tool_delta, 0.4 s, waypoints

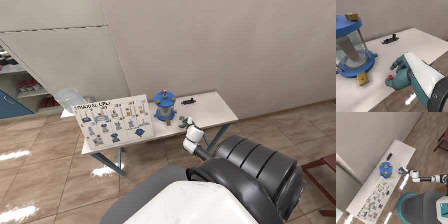R 103 672 449, -47 81 35, 59 -1 81, 19, tips 15 23 124, 15 70 125, 7 44 74, -10 40 66, -22 39 59. Base. Head -35 50. Camera 714, 0 77 64, 100 0 0

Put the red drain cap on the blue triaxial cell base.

R485498520501500501501t500500500i500500500m500499499r500500500l500500500 B500500500
